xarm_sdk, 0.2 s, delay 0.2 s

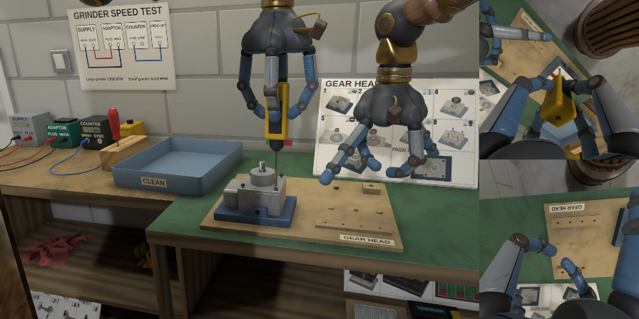R 582 -317 984, 0 0 -100, 64 77 0, 19, tips 0 -19 163, 146 0 157, 0 19 163, -146 0 157. L 505 -118 1118, 0 0 -100, -99 -17 0, 35, tips 0 27 178, 27 0 178, 0 -28 178, -28 0 178. Base. Camera -123 -333 1251, 85 41 -33, 42 -91 -4
right.set_servo_cartesian([582.0, -317.4, 984.2, -180.0, -0.1, 140.2])
right.set_gripper_position(82)
right.move_thumb(0.0, -19.4, 162.7)
right.move_index(146.0, 0.1, 157.4)
right.move_middle(-0.4, 18.9, 162.8)
right.move_ring(-146.1, -0.1, 157.4)
left.set_servo_cartesian([505.5, -118.3, 1118.0, -179.8, 0.2, -80.3])
left.set_gripper_position(154)
left.move_thumb(0.0, 26.7, 177.9)
left.move_index(27.2, -0.3, 178.3)
left.move_middle(-0.4, -28.3, 177.7)
left.move_ring(-27.7, 0.1, 178.2)
base.move(0.0, 0.0, 0.0)

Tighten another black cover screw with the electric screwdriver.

right.set_servo_cartesian([582.1, -317.6, 984.1, -179.9, 0.0, 140.2])
right.set_gripper_position(81)
right.move_thumb(0.0, -19.5, 162.7)
right.move_index(146.0, 0.0, 157.5)
right.move_middle(-0.4, 18.6, 162.8)
right.move_ring(-146.0, -0.1, 157.5)
left.set_servo_cartesian([504.9, -118.2, 1115.2, -179.7, 0.2, -80.3])
left.set_gripper_position(89)
left.move_thumb(-1.0, 8.7, 167.9)
left.move_index(-2.8, 0.4, 160.3)
left.move_middle(0.0, -0.3, 162.7)
left.move_ring(0.9, 1.0, 162.0)
